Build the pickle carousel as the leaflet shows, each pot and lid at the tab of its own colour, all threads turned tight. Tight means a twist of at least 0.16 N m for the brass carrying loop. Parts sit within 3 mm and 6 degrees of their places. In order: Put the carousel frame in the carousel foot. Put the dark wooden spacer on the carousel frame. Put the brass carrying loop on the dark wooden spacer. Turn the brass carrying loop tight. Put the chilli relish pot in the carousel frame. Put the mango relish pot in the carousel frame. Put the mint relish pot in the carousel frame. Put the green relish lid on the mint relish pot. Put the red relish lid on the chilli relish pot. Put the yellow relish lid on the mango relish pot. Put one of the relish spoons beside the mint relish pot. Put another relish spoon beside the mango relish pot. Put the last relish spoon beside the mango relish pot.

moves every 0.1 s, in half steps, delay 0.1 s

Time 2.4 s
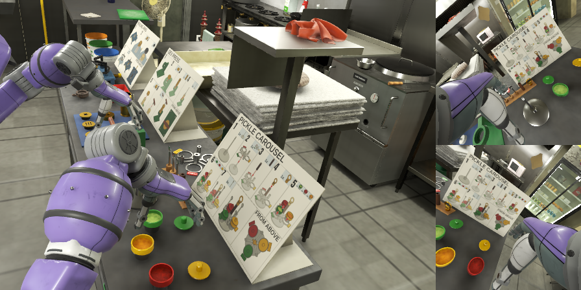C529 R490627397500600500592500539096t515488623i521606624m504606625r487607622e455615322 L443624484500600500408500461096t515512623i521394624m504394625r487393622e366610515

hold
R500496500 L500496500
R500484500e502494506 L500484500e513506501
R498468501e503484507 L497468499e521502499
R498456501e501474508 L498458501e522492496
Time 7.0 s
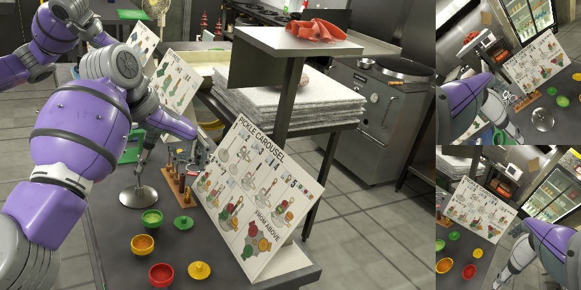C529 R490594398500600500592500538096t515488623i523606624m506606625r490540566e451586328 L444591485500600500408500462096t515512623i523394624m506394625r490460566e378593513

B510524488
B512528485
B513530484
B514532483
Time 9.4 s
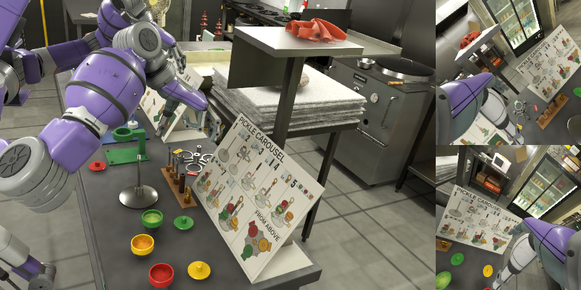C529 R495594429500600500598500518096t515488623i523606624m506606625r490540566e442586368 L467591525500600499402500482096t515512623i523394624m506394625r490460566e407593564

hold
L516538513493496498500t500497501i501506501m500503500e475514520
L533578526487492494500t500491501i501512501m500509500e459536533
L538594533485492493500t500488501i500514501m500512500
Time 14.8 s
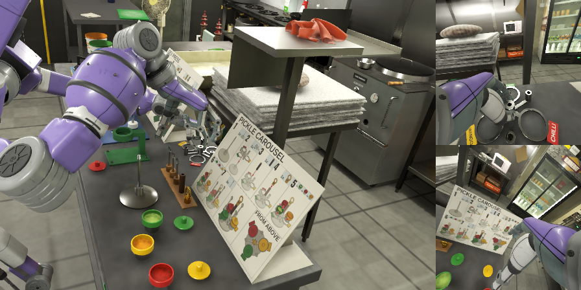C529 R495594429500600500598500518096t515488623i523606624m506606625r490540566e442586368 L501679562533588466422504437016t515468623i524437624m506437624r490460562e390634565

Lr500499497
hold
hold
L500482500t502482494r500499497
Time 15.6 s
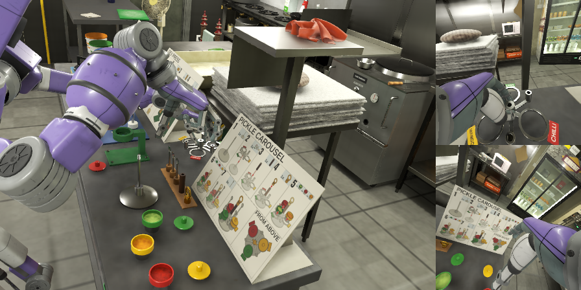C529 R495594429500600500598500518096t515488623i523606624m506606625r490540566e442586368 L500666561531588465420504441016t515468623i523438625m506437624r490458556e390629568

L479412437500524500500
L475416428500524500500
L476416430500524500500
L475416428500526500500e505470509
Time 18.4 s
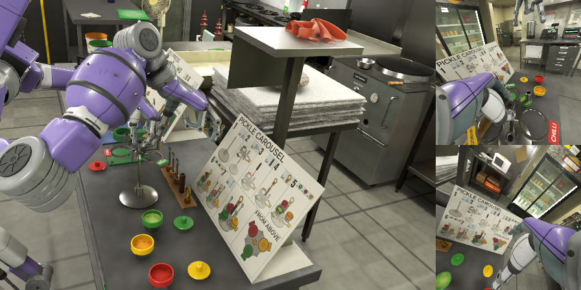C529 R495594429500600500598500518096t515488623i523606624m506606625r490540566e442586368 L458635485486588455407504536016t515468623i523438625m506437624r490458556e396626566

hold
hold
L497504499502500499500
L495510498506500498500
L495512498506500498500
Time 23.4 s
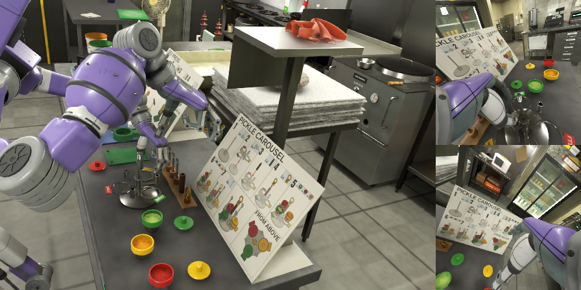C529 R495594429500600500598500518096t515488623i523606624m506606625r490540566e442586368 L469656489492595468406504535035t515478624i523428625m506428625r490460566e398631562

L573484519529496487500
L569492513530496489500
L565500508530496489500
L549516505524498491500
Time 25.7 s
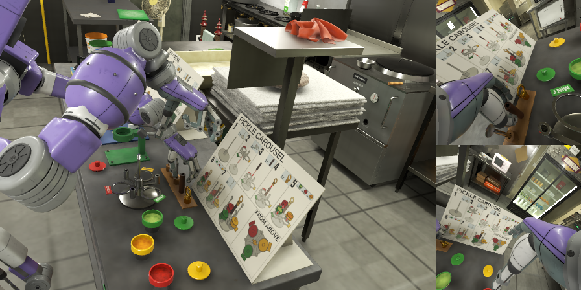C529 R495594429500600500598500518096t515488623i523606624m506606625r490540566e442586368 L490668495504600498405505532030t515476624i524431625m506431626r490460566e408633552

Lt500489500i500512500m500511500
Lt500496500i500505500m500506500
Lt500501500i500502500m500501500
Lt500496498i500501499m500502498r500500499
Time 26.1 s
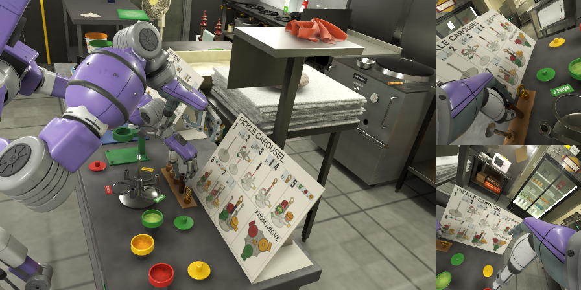C529 R495594429500600500598500518096t515488623i523606624m506606625r490540566e442586368 L490668495504600498405505532014t515469625i524440626m506440626r490460566e408633552

Lt501490497i499503499m500504498r500500497
Lt501489497
Li499504498m500505498r500500497
Lr500500497
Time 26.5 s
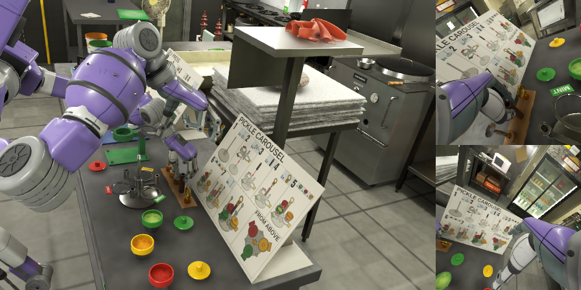C529 R495594429500600500598500518096t515488623i523606624m506606625r490540566e442586368 L490668495504600498405505532012t516467624i523440625m506440626r490460563e408633552

Li500505499
Lr500500497
L500498500
L500484500r500499497
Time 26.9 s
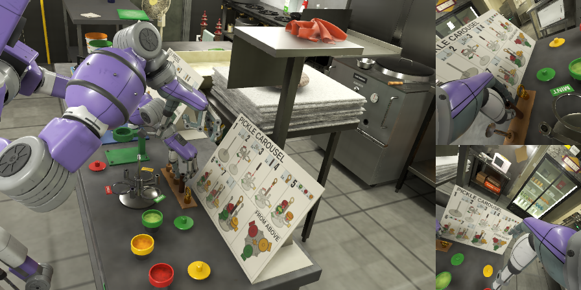C529 R495594429500600500598500518096t515488623i523606624m506606625r490540566e442586368 L490668495504600498405505532012t516467624i524440626m507440625r490460560e408633552

L499466498e510480505
L492454496
L485444493r500499498
L469430486501498502500
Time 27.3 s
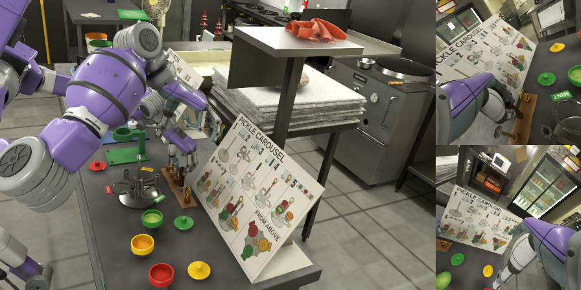C529 R495594429500600500598500518096t515488623i523606624m506606625r490540566e442586368 L488659494504600498405505532012t516467624i524440626m507440625r490459557e410629554

L453414477501496502500
L445408474500496500500
L443410474500496500500
L440412476500496500500
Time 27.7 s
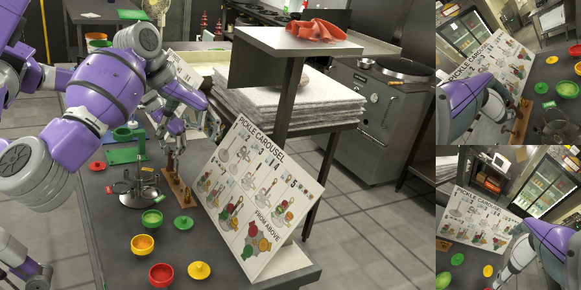C529 R495594429500600500598500518096t515488623i523606624m506606625r490540566e442586368 L477639489505600498405505529012t516467624i524440626m507440625r490458556e412622555

L435418475501496502500e518456497
L425424477501494502500e516456498
L421438483499494503500e513462500
L440476488499496503500
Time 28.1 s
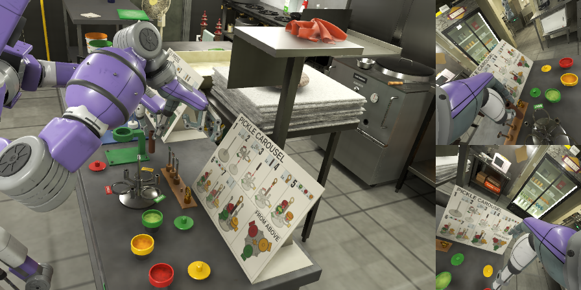C529 R495594429500600500598500518096t515488623i523606624m506606625r490540566e442586368 L462624485505600498403505526012t516467624i524440626m507440625r490458556e415614555

L466510496
L487514499500498500500
hold
L499502498501500502500
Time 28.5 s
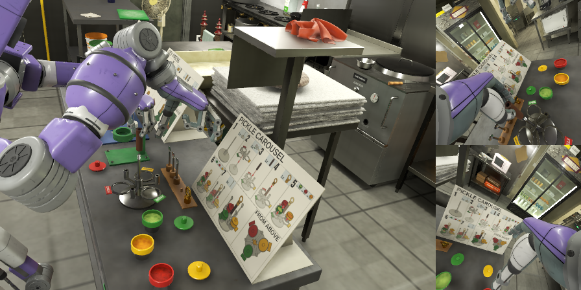C529 R495594429500600500598500518096t515488623i523606624m506606625r490540566e442586368 L458625484505600498403505524012t516467624i524440626m507440625r490458556e415614555

hold
L500502500
L498508501496500500500
L498516501493500498500
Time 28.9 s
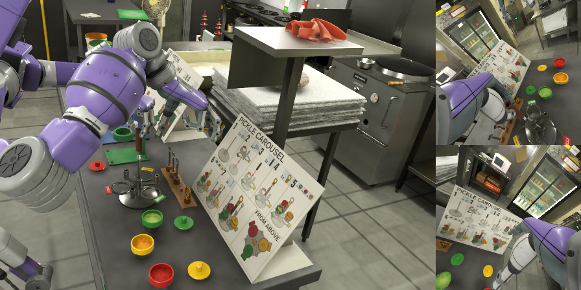C529 R495594429500600500598500518096t515488623i523606624m506606625r490540566e442586368 L457626484504600498403505524012t516467624i524440626m507440625r490458556e414615555

L498516501
L499514503
L500514500
L500512500
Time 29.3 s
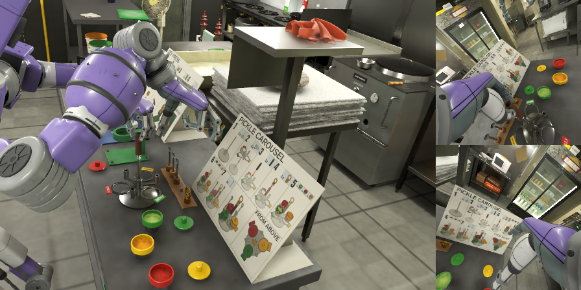C529 R495594429500600500598500518096t515488623i523606624m506606625r490540566e442586368 L457629484505600496403506524012t516467624i524440626m507440625r490458556e412618557

L500508500
Li498505498r500499499
hold
hold
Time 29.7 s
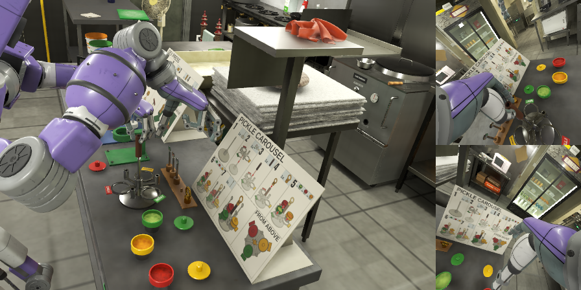C529 R495594429500600500598500518096t515488623i523606624m506606625r490540566e442586368 L457630484505600496403506524012t515467624i523440625m507440625r490457555e412618557

L500518500
L500538500
L500546500
L500546500
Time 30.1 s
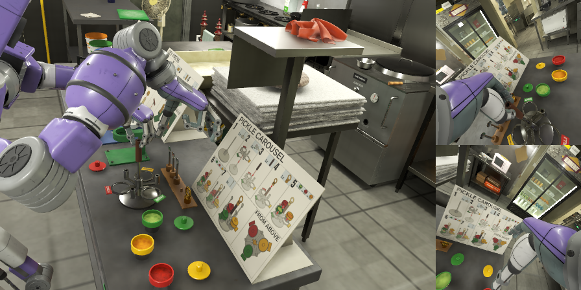C529 R495594429500600500598500518096t515488623i523606624m506606625r490540566e442586368 L457637484505600496403506524012t515467624i523440625m507440625r490457555e410622557

L500546500
L500544500
L500540500
L500534500
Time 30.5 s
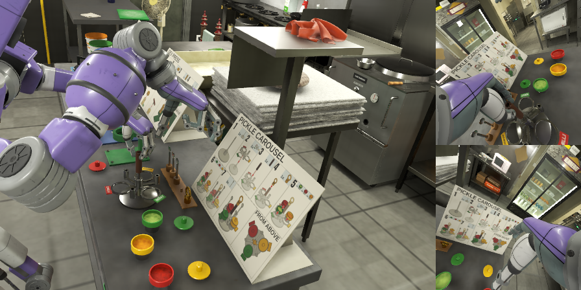C529 R495594429500600500598500518096t515488623i523606624m506606625r490540566e442586368 L457646484505600496403506524012t515467624i523440625m507440625r490457555e406627558

L500526500
L498520501
L498512501
hold
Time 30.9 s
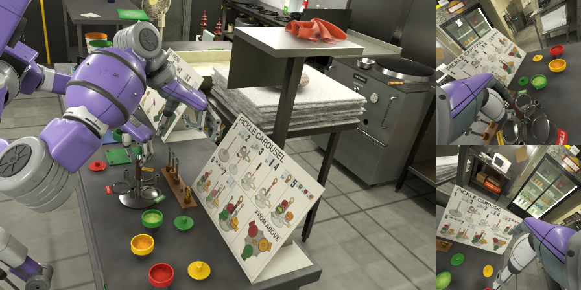C529 R495594429500600500598500518096t515488623i523606624m506606625r490540566e442586368 L457650484505600496403506524012t515467624i523440625m507441625r490457555e404630558

hold
Lt500496499i500503499m500502499
Lt500501500i500501500m500501500
Li500499500m500499500
Lt500502500i500498500m500498500
Lt500502500i500497500m500497500
Lt500503500i500497500m500497500
Lt500506500i500493500m500493500r500502504
Lr500501505
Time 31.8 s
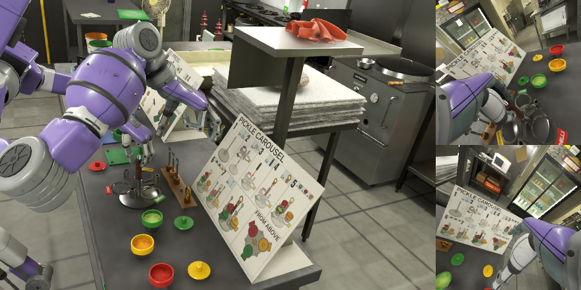C529 R495594429500600500598500518096t515488623i523606624m506606625r490540566e442586368 L457651484505600496403506524022t515472624i523435625m507435625r490458556e404630558

Lr500501505
Lr500501506
Lr500501505
Lr500501504
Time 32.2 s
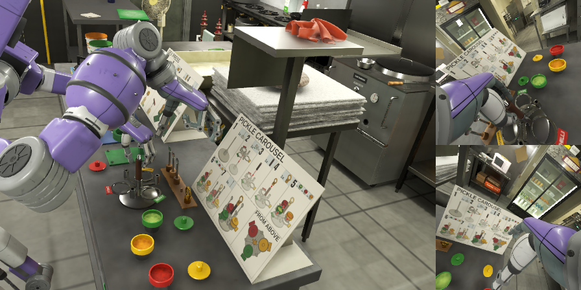C529 R495594429500600500598500518096t515488623i523606624m506606625r490540566e442586368 L457651484505600496403506524029t515475624i523431625m507431625r490459564e404630558

hold
hold
L500480500t500504500i500496500m500495500r500500501
L502456499
L502434499500496500500
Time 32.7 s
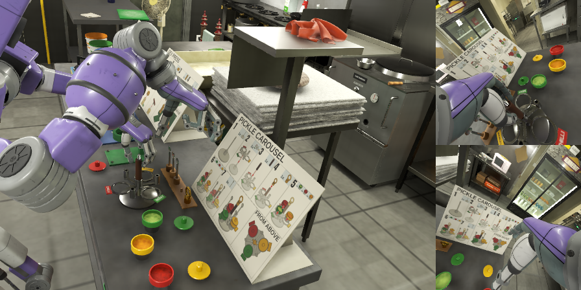C529 R495594429500600500598500518096t515488623i523606624m506606625r490540566e442586368 L457648484505600496403506524033t515477624i523429625m507429625r490460566e406628558

L502422499500490500500e536454489
L508426499501488502500
L521444499501484502500
L544484497503480501500
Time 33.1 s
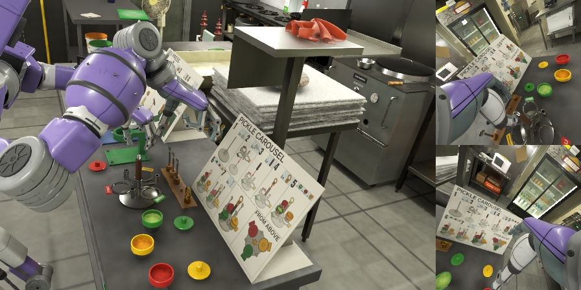C529 R495594429500600500598500518096t515488623i523606624m506606625r490540566e442586368 L459632484505600496402506517037t515479624i523427625m507426625r490460566e414619555

L563524496503478501500
L571548497501478502500
L578560498503476501500
L580564498503476501500
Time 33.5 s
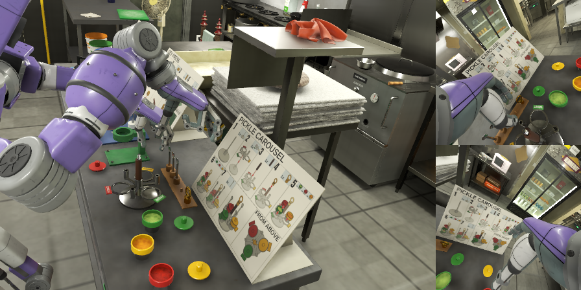C529 R495594429500600500598500518096t515488623i523606624m506606625r490540566e442586368 L472638484504600498400504500038t515479624i523427625m507426625r490460566e419622547

L580564496502476499500
L580566498502476499500e521514458
L576564497502478499500
L559560499502482499500
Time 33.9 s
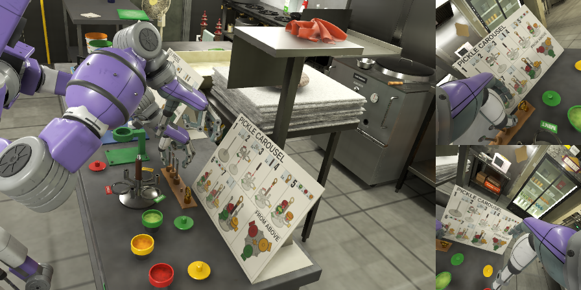C529 R495594429500600500598500518096t515488623i523606624m506606625r490540566e442586368 L489651483502600500402502483038t515479624i523427625m507426625r490460566e423625538

L536554499502490499500
L517534500499496498500
L504514500499498498500
hold
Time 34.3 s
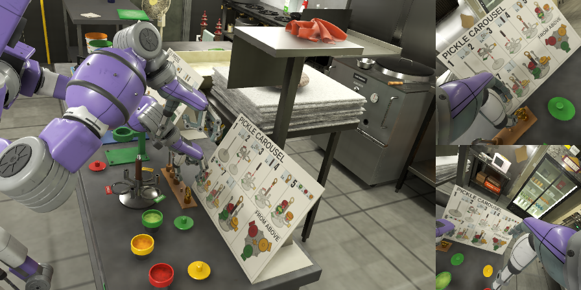C529 R495594429500600500598500518096t515488623i523606624m506606625r490540566e442586368 L496660483502600501403502476038t515479624i523427625m507426625r490460566e424628535

hold
L500520500
L500538500
L498544501
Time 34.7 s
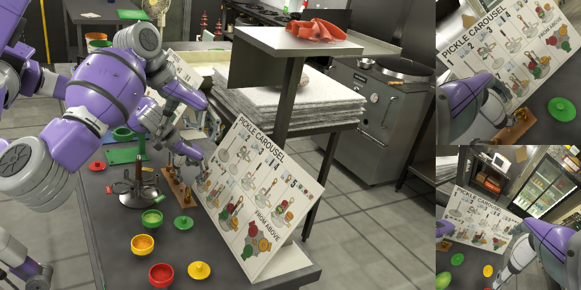C529 R495594429500600500598500518096t515488623i523606624m506606625r490540566e442586368 L496663483502600501403502476038t515479624i523427625m507426625r490460566e423630534

L499542498
L500544500
L500544500
L498544501e491512499
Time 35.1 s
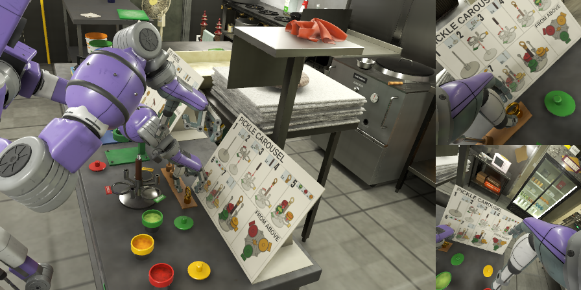C529 R495594429500600500598500518096t515488623i523606624m506606625r490540566e442586368 L496673483502600501403502476038t515479624i523427625m507426625r490460566e421634534

L500542500e493510498
L500526500
hold
hold
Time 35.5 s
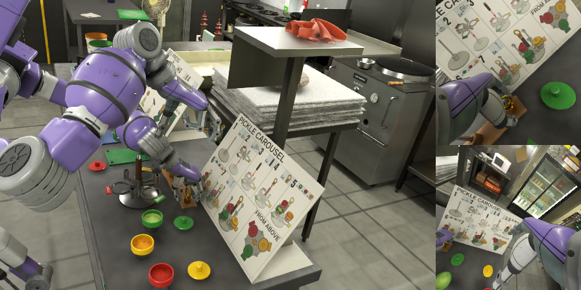C529 R495595429500600500598500518096t515488623i523606624m506606625r490540566e442586368 L496680483502600501403502476038t515479624i523427625m507426625r490460566e420636533

hold
Lt500497500i500503500m500503500
Lt500491500i500508500m500509500
Lt500488500i500512500m500512500
Lt500489500i500511500m500512500
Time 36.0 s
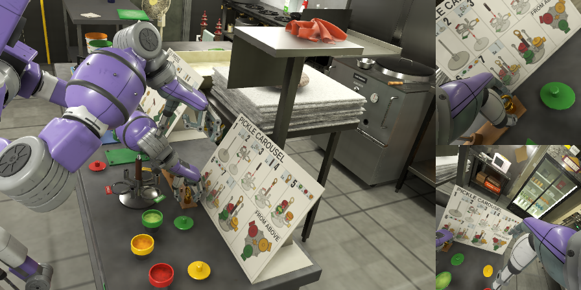C529 R495594429500600500598500518096t515488623i523606624m506606625r490540566e442586368 L496680483502600501403502476027t515474624i524432626m507432626r490460566e420636533

Lt500498499i500502499m500502499r500500499
Lt501495498i499503498m499502498r500500498
Lt501489497i499505498m499503498r500500497
Lt501489497m500504498r500500497
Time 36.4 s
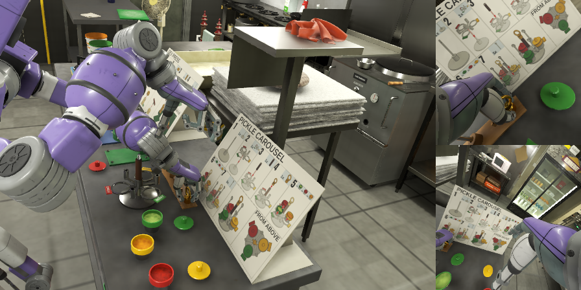C529 R495594429500600500598500518096t515488623i523606624m506606625r490540566e442586368 L496680483502600501403502476016t515469624i523437625m506438624r490460565e420636533

Li499506499m500504499r500500497
Li499507498m500505498r500500497
Lr500500497
Lt501490497m500505498r500499497
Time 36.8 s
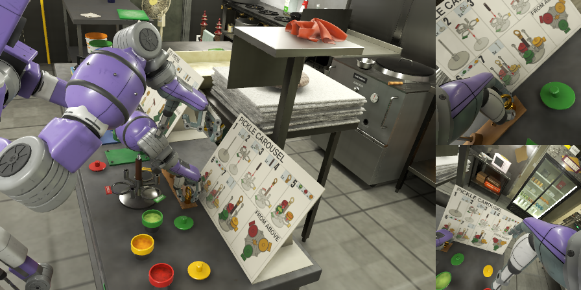C529 R495594429500600500598500518096t515488623i523606624m506606625r490540566e442586368 L496680483502600501403502476014t515467624i524438625m506439624r490460561e420636533

Lr500499497
L500498500
L500484500r500499498
L497466499500502500500
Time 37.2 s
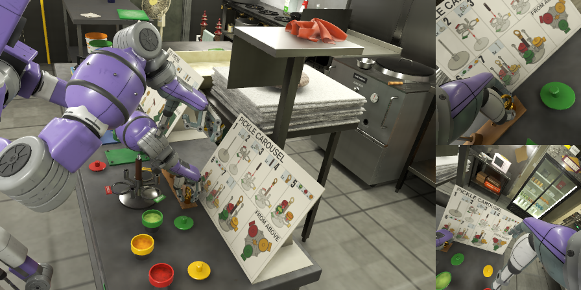C529 R495594429500600500598500518096t515488623i523606624m506606625r490540566e442586368 L496679483502600501403502476014t515467624i524438625m506439624r490459558e420635534

L490456495500512500500
L479452491500524500500r500499499
L474450488500532500500
L472448487500536500500
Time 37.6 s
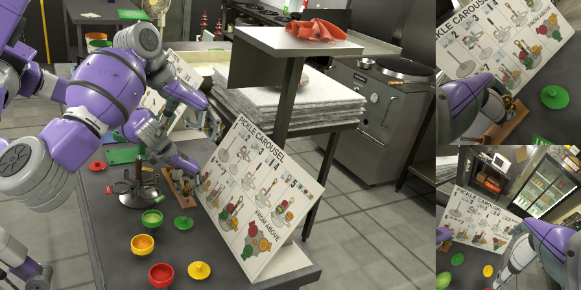C529 R495594429500600500598500518096t515488623i523606624m506606625r490540566e442586368 L493670481503600501401503488014t515467624i524438625m506439624r490457556e420632538

L469450486500536500500
L469450486501536502500e498472529
L471448485501536502500e499468526
L471448485498538501500
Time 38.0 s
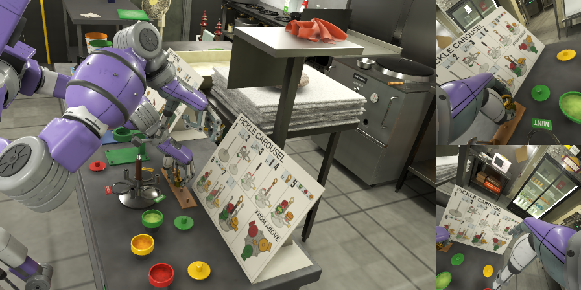C529 R495594429500600500598500518096t515488623i523606624m506606625r490540566e442586368 L486659478503600500401503515014t515467624i524438625m506439624r490457556e419626544

L470450488498538501500
L469454490501536502500
L470458494501536502500
L471464496498536501500
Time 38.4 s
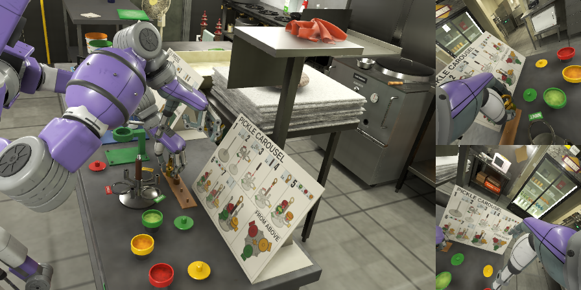C529 R495594429500600500598500518096t515488623i523606624m506606625r490540566e442586368 L480648476503600500409503542014t515467624i524438625m506439624r490457556e418621548

L473468502498536501500
L471474507500536500500
L472478511500538500500
L473482512501538502500
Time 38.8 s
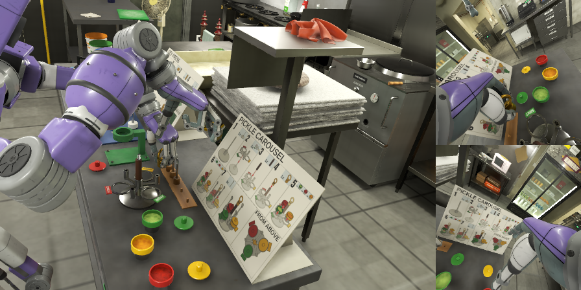C529 R495594429500600500598500518096t515488623i523606624m506606625r490540566e442586368 L473642476503600499424503565014t515467624i524438625m506439624r490457556e415619553

L471484515501536502500
L472482517500536500500
L471482515498536501500
L471482515501536502500
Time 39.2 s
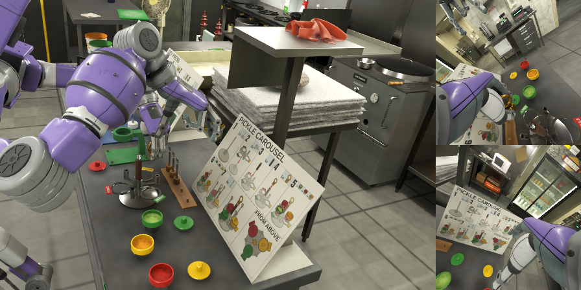C529 R495594429500600500598500518096t515488623i523606624m506606625r490540566e442586368 L467638479502600498445503583014t515467624i524438625m506439624r490457556e412617557

L471482515501538502500
L473482512501538502500
L473484512501536502500e496488508
L473488514500532500500
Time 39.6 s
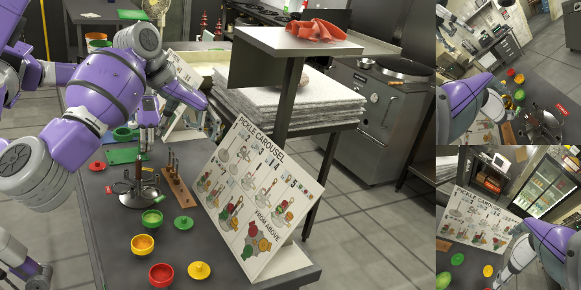C529 R495594429500600500598500518096t515488623i523606624m506606625r490540566e442586368 L461634482501600498470502595014t515467624i524438625m506439624r490457556e411616558

L481508511500524500500
L489528504501514502500
L496522501
L500508500
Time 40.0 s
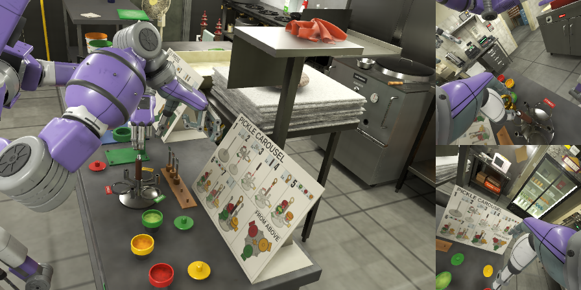C529 R495594429500600500598500518096t515488623i523606624m506606625r490540566e442586368 L457637484501600498485502599014t515467624i524438625m506439624r490457556e410617559

hold
hold
L501508502498500501500t500490497
L501514502497500499500
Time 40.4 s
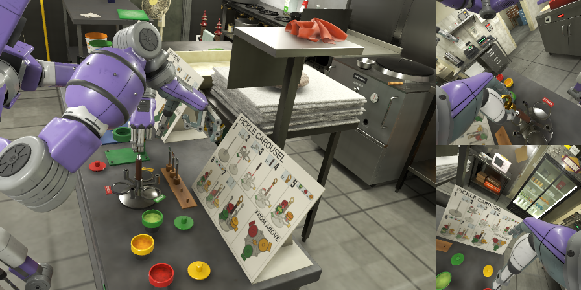C529 R495594429500600500598500518096t515488623i523606624m506606625r490540566e442586368 L457638484500600498485502599014t515467624i524438625m506439624r490457556e409618559

L501516502497500499500
L500512500
L500514500
L500514500
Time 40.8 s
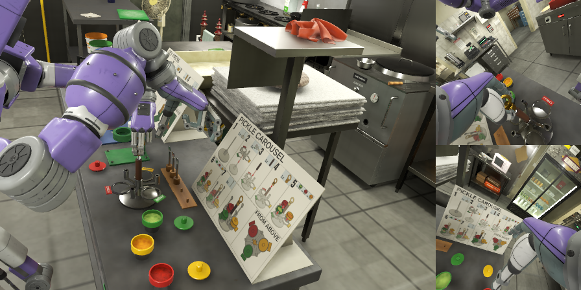C529 R495594429500600500598500518096t515488623i523606624m506606625r490540566e442586368 L457641484501600496485504599014t515467624i524438625m506439624r490457556e408620559

L500512500
L500510500
L500506500
L500502500
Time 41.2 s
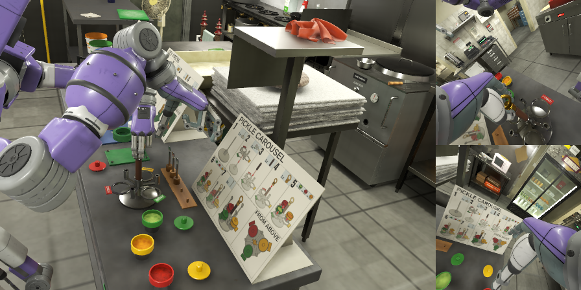C529 R495594429500600500598500518096t515488623i523606624m506606625r490540566e442586368 L458643484501600496485504599014t514467624i524438625m506439624r490457556e408621559

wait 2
L500502500500516500500
L500502500500532500500
L499500498502538499500
L499500498502538499500
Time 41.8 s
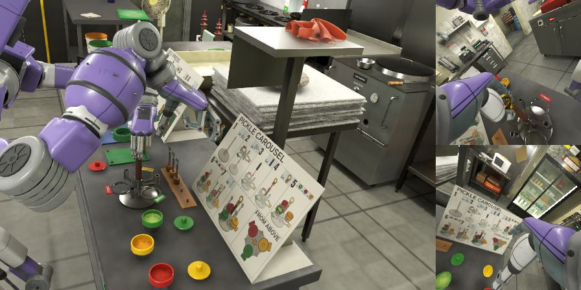C529 R495594429500600500598500518096t515488623i523606624m506606625r490540566e442586368 L458643484500600496499504600014t515467624i524438625m506439624r490457556e411621557

L499502498502538499500
L499500498502538499500
L499500498502536499500
L499502498503536501500
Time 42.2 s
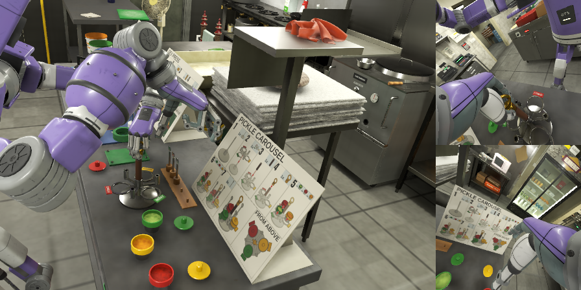C529 R495594429500600500598500518096t515488623i523606624m506606625r490540566e442586368 L458643484500600497528502596014t515468624i524439625m506439624r490457556e416620551

L499500498503536501500
L499500498502538499500
L499502498502538499500
L499502498502536499500e521484477
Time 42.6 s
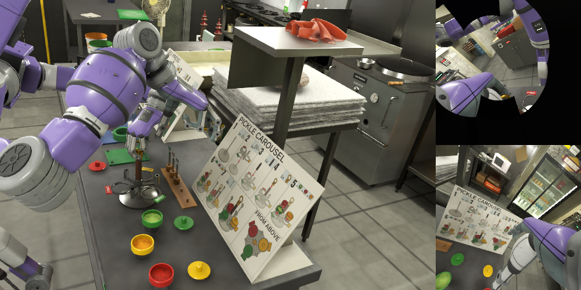C529 R495594429500600500598500518096t515488623i523606624m506606625r490540566e442586368 L458643484500600499553501585014t515468624i524439625m506440624r490457556e421619545

L499500498502536499500e520476480
L499500498502534499500e519474482
L499502498502522499500
L499500498500508500500
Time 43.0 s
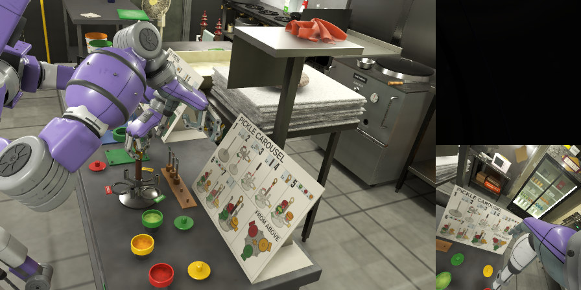C529 R495594429500600500598500518096t515488623i523606624m506606625r490540566e442586368 L458643484500600500572500569014t516468624i524439625m506440624r490457556e424614542

hold
hold
L499502498502494499500t499491498i499504499m500502500
L499502498502486499500t500497499i500501500m500501500
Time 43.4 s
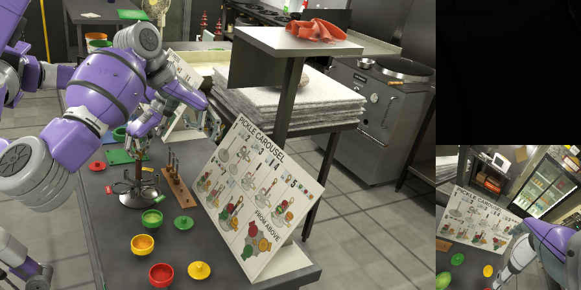C529 R495594429500600500598500518096t515488623i523606624m506606625r490540566e442586368 L458643484500600500573500568014t516468624i524439625m506440624r490457556e424614542

L500502500500474500500t500501500i500499500m500499500
L500502500500458500500t500501500i500499500m500498500
L500502500500430500500t500501500i500498500m500498500e460506553
L500500500500404500500t501502500i500497500m500497500
